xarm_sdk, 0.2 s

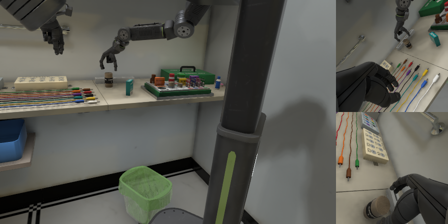R 629 -262 902, 0 0 -100, 99 14 0, 65, tips 12 0 105, 20 77 105, 5 78 105, -8 34 55, -18 33 50. L 539 98 1013, 0 0 -100, -64 77 0, 9, tips 13 -28 104, 20 -50 105, 5 -50 105, -8 -34 55, -18 -33 50. Base. Camera -168 627 1107, 41 -84 -35, -89 -46 7
right.set_servo_cartesian([629.2, -262.1, 901.8, -179.9, 0.2, 98.3])
right.set_gripper_position(685)
right.move_thumb(12.3, 0.0, 104.7)
right.move_index(19.8, 77.3, 105.0)
right.move_middle(5.4, 77.8, 105.0)
right.move_ring(-8.4, 33.7, 55.4)
right.move_little(-18.1, 32.9, 49.8)
left.set_servo_cartesian([539.1, 98.0, 1012.8, -179.9, 0.0, -140.0])
left.set_gripper_position(99)
left.move_thumb(12.7, -28.4, 104.3)
left.move_index(20.4, -50.3, 105.2)
left.move_middle(5.2, -50.4, 105.5)
left.move_ring(-8.3, -34.1, 55.3)
left.move_little(-18.1, -33.0, 49.9)
base.move(0.0, 0.0, 0.0)

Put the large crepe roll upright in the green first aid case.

right.set_servo_cartesian([630.7, -261.3, 874.1, -179.9, 0.2, 98.2])
right.set_gripper_position(455)
right.move_thumb(12.3, 11.3, 104.7)
right.move_index(19.8, 64.0, 105.0)
right.move_middle(5.4, 65.5, 105.0)
right.move_ring(-8.5, 33.8, 54.9)
right.move_little(-17.9, 32.9, 49.7)
left.set_servo_cartesian([538.9, 98.0, 1013.0, -179.9, 0.0, -140.0])
left.set_gripper_position(100)
left.move_thumb(12.9, -28.5, 104.3)
left.move_index(20.4, -50.3, 105.1)
left.move_middle(4.5, -51.0, 105.5)
left.move_little(-17.9, -33.0, 50.0)
